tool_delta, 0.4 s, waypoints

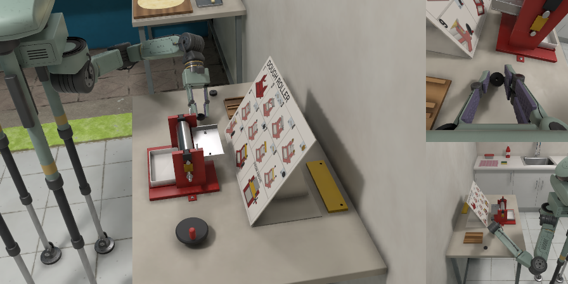R -88 838 1226, 10 68 -73, -95 -15 -26, 29. Base. Camera 889, -3 62 78, 100 5 0

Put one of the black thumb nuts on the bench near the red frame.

R489500511499500500490 B500500500
